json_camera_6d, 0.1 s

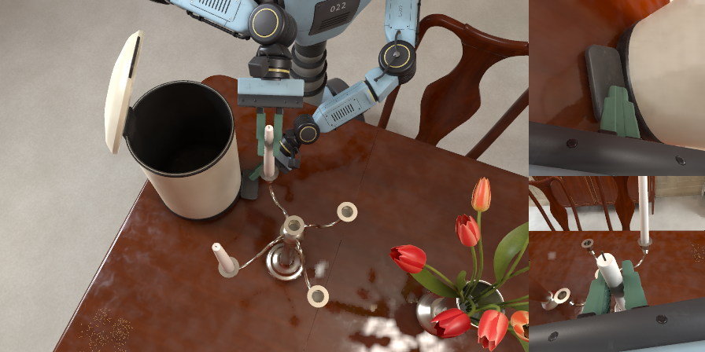R 8 -47 752, -3 99 13, -100 -4 3, 15. L -32 -1 1258, -72 63 30, -69 -60 -39, 0. Camera 1190, 0 -38 -92
{"right": {"position": [0.008, -0.047, 0.752], "rotation": [-0.031, 0.125, -0.992, -0.999, -0.038, 0.027], "gripper": 0.015}, "left": {"position": [-0.032, -0.001, 1.258], "rotation": [0.061, 0.492, -0.868, -0.694, -0.604, -0.392], "gripper": 0.000}}

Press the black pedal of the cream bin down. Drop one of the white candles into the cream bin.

{"right": {"position": [0.007, -0.047, 0.748], "rotation": [-0.029, 0.127, -0.991, -0.999, -0.040, 0.024], "gripper": 0.002}, "left": {"position": [-0.030, 0.002, 1.268], "rotation": [0.051, 0.505, -0.862, -0.709, -0.589, -0.387], "gripper": 0.000}}
